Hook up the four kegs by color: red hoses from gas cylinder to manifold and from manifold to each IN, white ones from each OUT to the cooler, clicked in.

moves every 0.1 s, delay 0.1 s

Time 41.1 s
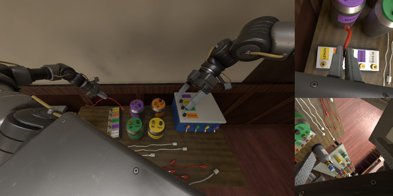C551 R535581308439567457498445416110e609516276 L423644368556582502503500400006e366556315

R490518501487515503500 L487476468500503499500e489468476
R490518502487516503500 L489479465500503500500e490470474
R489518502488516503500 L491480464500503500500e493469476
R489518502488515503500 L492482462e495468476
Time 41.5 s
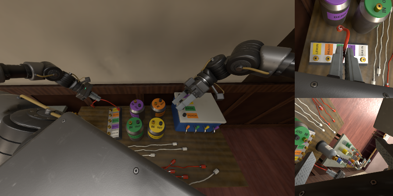C551 R531588309428557460484431429110e616531277 L418635355557582500500500400006e362542305

R489517502488515503500 L493482462500502499500
R489517503487515503500 L494484461500503499500
R489516503487515503500 L495485463499503500500
R491512503490512503500 L497488471499502500500
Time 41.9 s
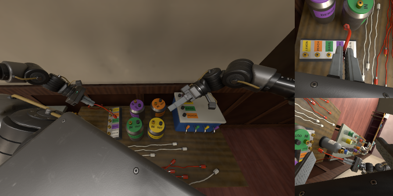C550 R526595310419548467474419447110e620547277 L415629340557582498496500400006e360530296

R494509502494508502500 L498492481
R497504501497504501500 L499496491
L499499497
hold
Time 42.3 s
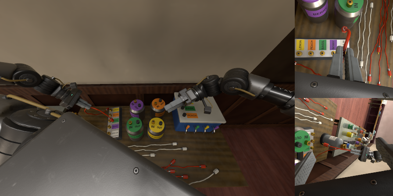C550 R524599311414543472471415457110e622556276 L414626333557582497495500400006e360524290

hold
hold
hold
hold
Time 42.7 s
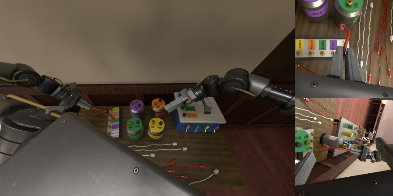C551 R524598311414543472471415456110e622556275 L414626333557582497495500400006e360524290

hold
R500500499
hold
hold
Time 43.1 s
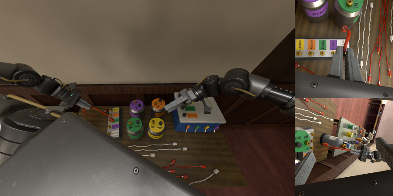C551 R524599310414543472471415456110e622556275 L414626333557582497495500400006e360524290

R501500500
hold
hold
hold
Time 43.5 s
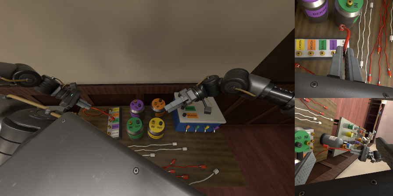C550 R524599310414543472471415456110e622556275 L414626333557582497495500400006e360524290

hold
hold
hold
hold
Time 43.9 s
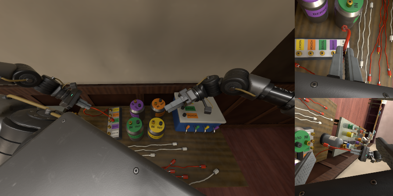C551 R524599310414543472471415456110e622556275 L414626333557582497495500400006e360524290

hold
hold
hold
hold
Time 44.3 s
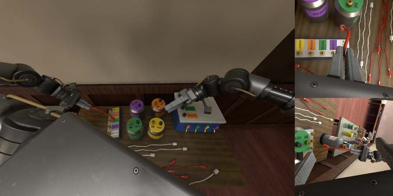C551 R524599310414543472471415456110e622556275 L414626333557582497495500400006e360524290

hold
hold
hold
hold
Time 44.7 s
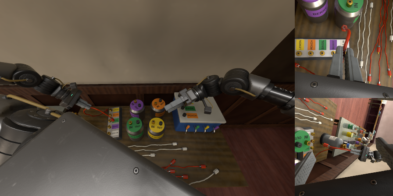C550 R524599310414543472471415456110e622556275 L414626333557582497495500400006e360524290

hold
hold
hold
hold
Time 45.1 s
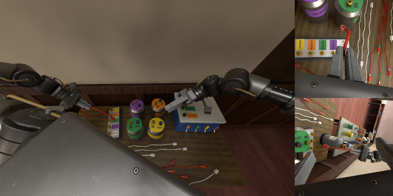C551 R524599310414543472471415456110e622556275 L414626333557582497495500400006e360524290

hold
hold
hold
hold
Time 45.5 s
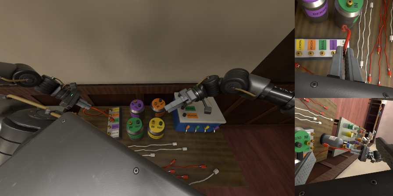C551 R524599310414543472471415456110e622556275 L414626333557582497495500400006e360524290

L501499500
L502499501500501500500 B500500501
R499500500 L503500501 B500500503
R498500500500499500500 L503500501 B500500506
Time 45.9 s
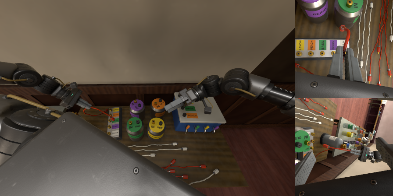C550 R524599311414543472471415456110e622556275 L415626333557582497495500400006e360524290

R496500501 L502500501 B500500508
R496500501500499500500 L503500502500501500500 B500500510
R496500501500499500500 L505500503 B500500512
R497500500500499500500 L507500505500502500500 B500500514
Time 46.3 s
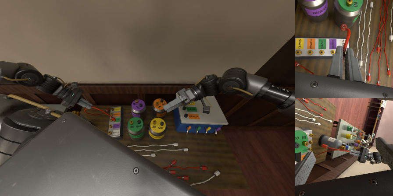C550 R523599311415543470472415456110e621556276 L416626334557582496494499400006e360524292

R498500501500499500500 L509499506500502500500 B500500515
R498500501500499500500 L511500507500503500500 B500500517
R498500501 L513500508500503500500 B500500518
R497500500500499500500 L514500509500504500500 B500500520
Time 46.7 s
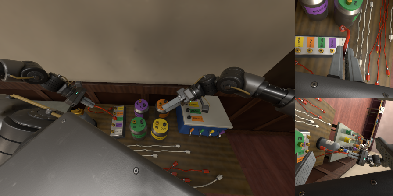C550 R522599311415543469473415456110e620556277 L420626337557582494490499400006e360527295

R497500500 L515500509500504500500 B500500521
R497500500500499500500 L516500510500504500500 B500500522
L518499510500504500500 B500500523
R499499500 L519499511500504500500 B500500524
